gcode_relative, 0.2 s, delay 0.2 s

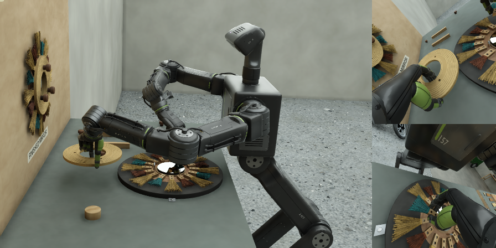R 289 -50 929, 0 1 -100, -83 56 0, 11, tips 15 34 124, 24 60 125, 6 60 125, -10 43 56, -22 41 51. L 570 178 947, 1 -7 -100, -26 96 -7, 50, tips 15 -14 124, 23 -79 125, 6 -79 125, -10 -43 56, -22 -42 51. Base. Camera 382 1677 1580, -7 -95 -31, -100 6 6

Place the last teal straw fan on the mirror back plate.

T1 G91 G1 X-3.4 Y2.6 Z-20.5 A0.0 B0.0 C2.4 S0.0
T2 G91 G1 X0.0 Y0.0 Z0.0 A0.0 B0.0 C0.0 S34.8
